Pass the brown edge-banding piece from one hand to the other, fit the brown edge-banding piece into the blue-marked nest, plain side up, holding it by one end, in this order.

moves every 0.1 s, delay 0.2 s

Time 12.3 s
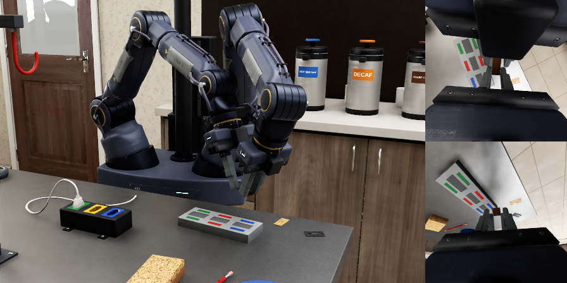C514 R519589498523591466583500556030e461506576 L522590495476590535582500557019e519503543

R489490512 L500499501499502500500
R478487518 L499499501498504501500
R467485522 L498499500496508502500
R460486524 L498500499494513503500
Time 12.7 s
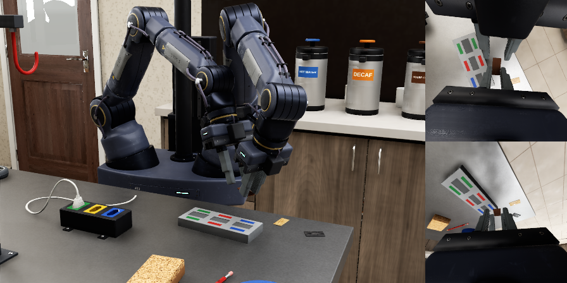C514 R516586502524591466583500556030e459503578 L522590494476591535583500556019e519503543

R457488523e470479523 L498501498493517504500
R457489522 L498501498492518504500
R463490520 L498501498492518503500
R474493515 L498500499493517503500e500498504
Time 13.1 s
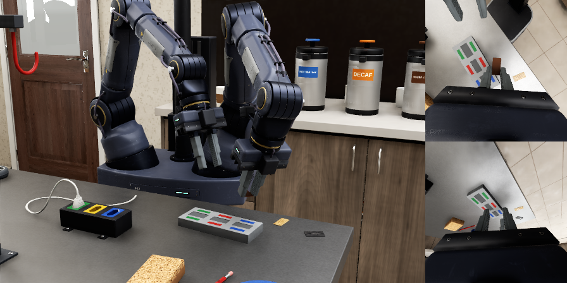C514 R499581511524591466583500556030e446494588 L521591493478592532592509537019e520502544

R484496509 L498500498493518503500
L498500498493517503500
L498500498493518503500
L499501498493518502500
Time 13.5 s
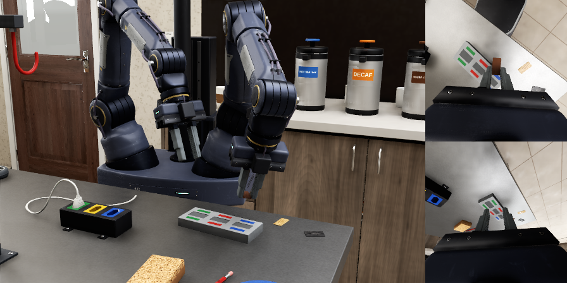C514 R490578516524591466582500557030e437489594 L521591492482595527598516510019e521501546

L498501498493518502500
L497500498493518502500
L498500498494518501500
L498500499494518501500
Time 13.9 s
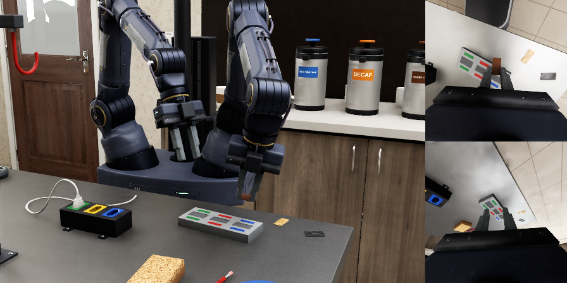C514 R490578516523591466583500556030e437489594 L520592491485596521597519482019e523499548

L498500498494518501500
L498500498494518501500
L498500498495519500500
L498500498495518500500
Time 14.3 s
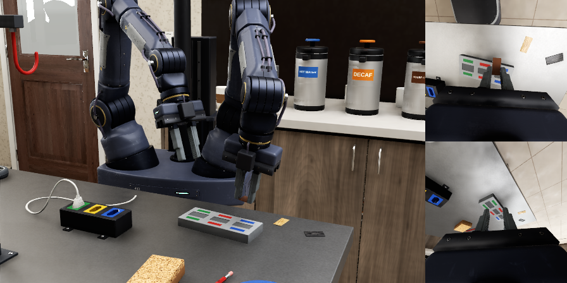C514 R490578516523591466583500556030e437489594 L520592490488598516588518455019e524498549

L498500498495518500500
L498500499495519500500
L498500498495519500500e499498503
L498501498495518500500
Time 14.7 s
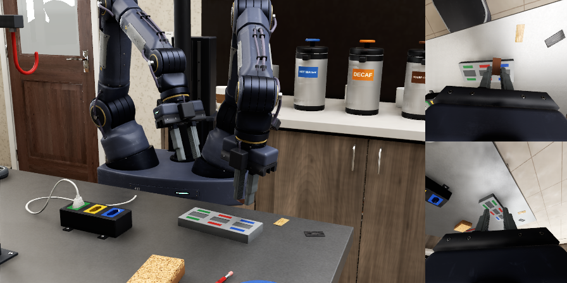C514 R490578516523591466583500556030e437489594 L519593488492599512572514432019e525498550

L497501498495519499500
L498500498495519499500
L498499498495519499500
L498500499496518498500
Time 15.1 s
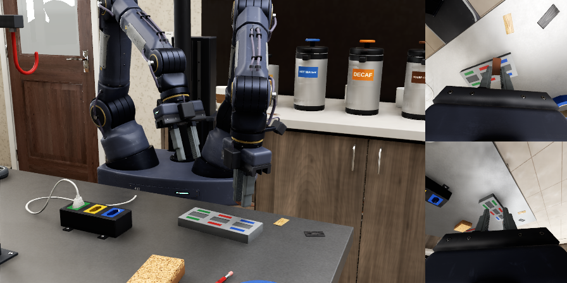C514 R490578516523591466583500556030e437489594 L518594487495600506550508414019e526497552

L498500499496519498500
L498500498496519498500
L498500498496519498500
L497500498497519497500
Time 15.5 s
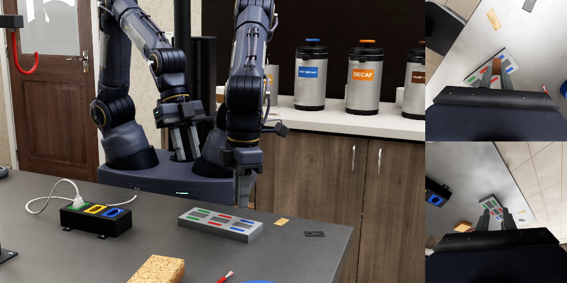C514 R490578516523591466583500556030e437489594 L518594486499600501524501403019e527496553

L498500498497519497500
L498500498497519497500
L499500498497519497500
L498500498497518497500
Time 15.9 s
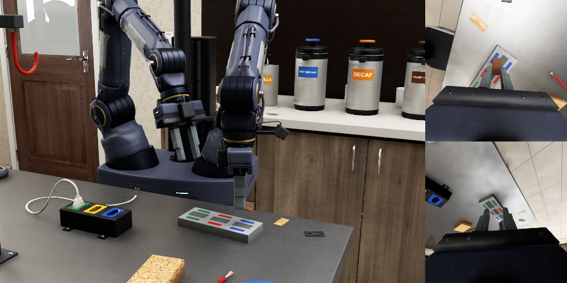C514 R490578516523591466583500556030e437489594 L517594485502600496496497400019e528496553

L498500498497519496500
L498500499497518496500
L497502498497517496500
L498506499498514497500
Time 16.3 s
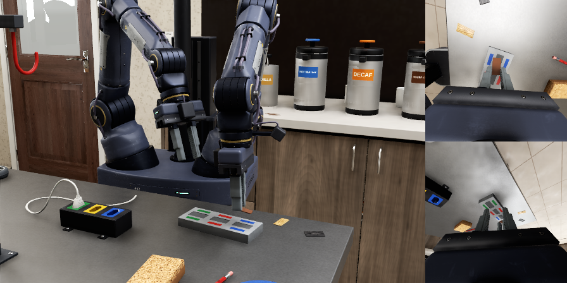C514 R490578516523591466583500556030e437489594 L516595483506599491468494406019e529496554

L499510500499510498500
L499512500
L499509500
L500505501500500499500
